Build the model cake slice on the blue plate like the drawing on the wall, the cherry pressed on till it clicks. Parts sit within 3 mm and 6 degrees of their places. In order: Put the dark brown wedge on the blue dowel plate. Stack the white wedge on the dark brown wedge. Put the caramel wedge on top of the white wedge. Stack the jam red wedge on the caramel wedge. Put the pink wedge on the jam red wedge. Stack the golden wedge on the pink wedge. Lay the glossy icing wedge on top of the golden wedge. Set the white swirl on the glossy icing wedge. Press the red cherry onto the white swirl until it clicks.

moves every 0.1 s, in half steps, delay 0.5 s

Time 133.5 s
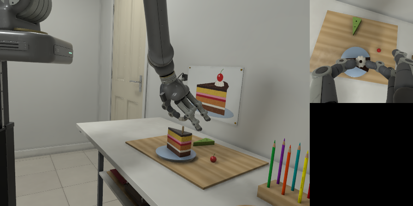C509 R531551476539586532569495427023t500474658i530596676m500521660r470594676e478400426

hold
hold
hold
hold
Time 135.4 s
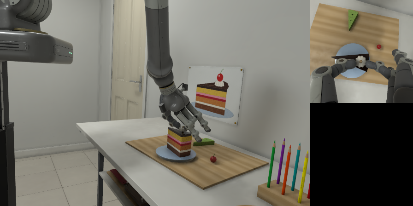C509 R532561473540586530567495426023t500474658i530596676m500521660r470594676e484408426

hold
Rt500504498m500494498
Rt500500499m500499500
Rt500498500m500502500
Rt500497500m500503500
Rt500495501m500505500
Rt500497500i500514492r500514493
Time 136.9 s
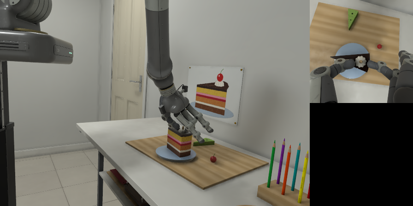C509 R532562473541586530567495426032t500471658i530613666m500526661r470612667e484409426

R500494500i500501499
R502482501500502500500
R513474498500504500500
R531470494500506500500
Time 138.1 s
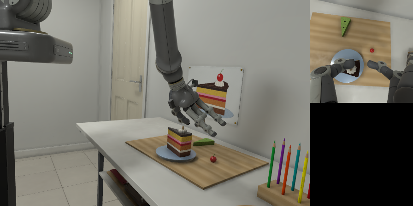C509 R544556471543586528561495421032t500471658i530624657m500526661r470623658e483406426

R508566498
R501548498
R498530499
R500516500500500500500
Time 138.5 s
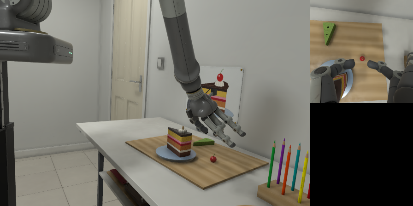C509 R561565468546585525554496416032t500471658i530625657m500526661r470623658e489419426

R500508500
hold
hold
hold
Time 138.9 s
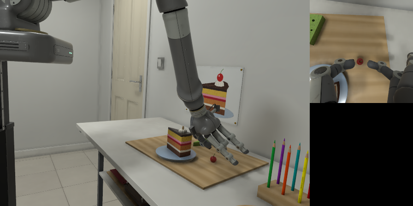C509 R564580467547585524553495415032t500471658i530625657m500526661r470623658e494432427

R499500502
hold
hold
hold
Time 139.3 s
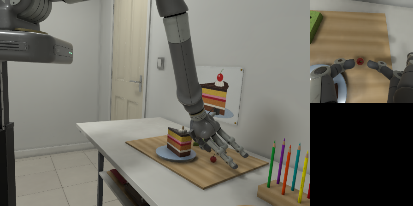C509 R564582467547585524553495415032t500471658i530625657m500526661r470623658e495434427

R500510500t500501500m500499500
R500520500
R500526500
R500526500t500501500
R500520500
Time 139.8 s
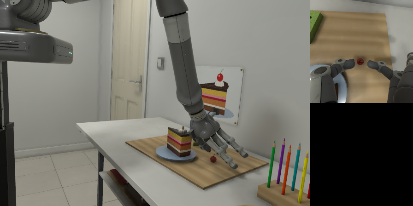C509 R564582467547585524553495415032t500471658i530625657m500526661r470623658e495434427

R500514500
hold
hold
hold
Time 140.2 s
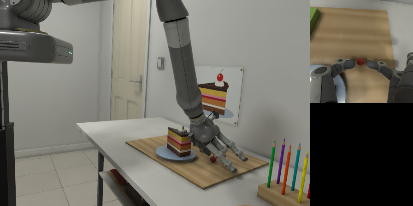C509 R564586467547585524553495415030t500472658i530625657m500525660r470623658e495438427

hold
hold
Rt500505500m500495500
hold
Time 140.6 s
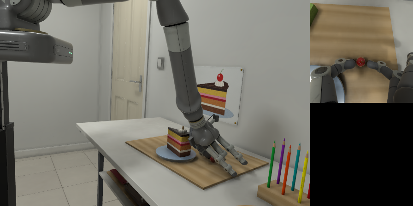C509 R564589467547585524553495415030t500472658i530625657m500525660r470623658e496441427

Rm500494500
Rt500504500m500494500
Rm500494500
Rt500503500m500494500
Rt500500499i500499501m500496498
Rt500504496i500494505m500491494r500498502
Rt500507494i500493506m500487491r500494505
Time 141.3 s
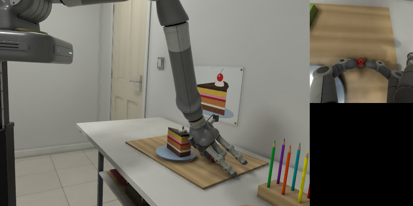C509 R564589467547585524553495415021t500476658i530625657m500521660r470623658e496441427

Rt500509495i500492506m500487492r500490508
Rt500511495i500492506m500485492r500491507
Ri500492506r500492506
Ri500492505r500492506
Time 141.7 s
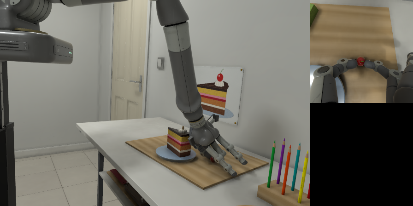C509 R564589467547585524553495415017t500477659i530624657m500517662r470623658e496441427

Rt500510495i500492505
Ri500492505r500492506
R499496502i500492505
R499484502i500492505r500492506
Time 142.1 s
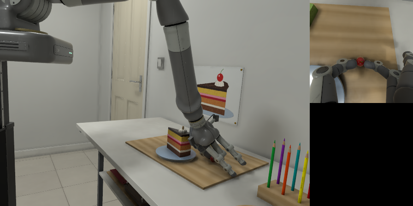C509 R564589467547585524553495415017t500476658i530616664m500517660r470618663e496441427

R500464500i500491504
R501442498
R498420499
R497400501
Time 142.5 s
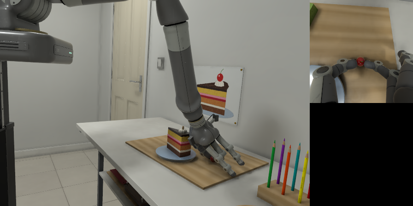C509 R564589467547585523553494415017t500477658i530607670m500517660r470616665e496440428

R495388502
R487384502
R480384503
R475386504
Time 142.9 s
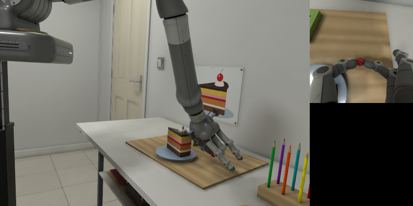C509 R564581467547585524553495415017t500477658i530596675m500517660r470608670e494433427

R462390506
R450396509
R437412511
R427436512
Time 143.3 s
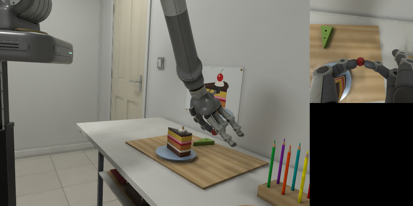C509 R562558468547585524553495415017t500477658i530595676m500517660r470608670e487413427

R429468513
R438502513
R449540510e506508517
R462572506e536534518
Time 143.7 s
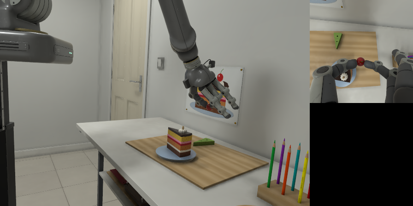C509 R554533469547585524553495415017t500477658i530595676m500517660r470608670e472392428

R474588506e555552512
R484590500e561560509
R491576500
R496558500
